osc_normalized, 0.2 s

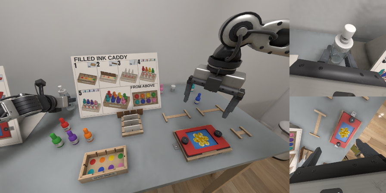R 370 -230 172, 0 1 -100, -71 -71 0, 110. L 606 351 59, 85 -2 -53, -3 -100 -1, 40. Base. Head -6 35. Camera 128 -9 395, 81 -8 -58, -10 -100 0

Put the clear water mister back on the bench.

[0.000, 0.000, 0.000, 0.000, 0.000, 0.000, -1.00, 0.005, -0.001, -0.051, 0.000, 0.000, 0.000, 0.46, 0.000, 0.000, 0.000, 0.000, 0.000]
